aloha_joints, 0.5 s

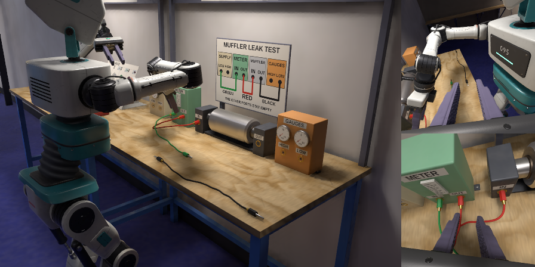R joints 98 20 -93 100 -111 75 103, 545 0 122, 50 15 -86, -24 -92 -30, 36. L joints 71 56 -32 107 -38 89 -41, 332 128 352, -24 -86 -45, -96 28 -3, 36. Torso joints 333. Base. Camera -543 -1283 585, 66 67 -33, 71 -70 0
[1.238, 0.982, -0.558, 1.867, -0.666, 1.550, -0.714, 0.28, 1.711, 0.353, -1.621, 1.753, -1.942, 1.315, 1.797, 0.28, 0.333, 0.000, 0.000, 0.000]

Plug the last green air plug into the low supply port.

[1.238, 0.982, -0.559, 1.867, -0.667, 1.550, -0.714, 0.28, 1.771, 0.633, -1.631, 1.962, -1.883, 1.434, 1.876, 0.28, 0.334, 0.000, 0.000, 0.000]
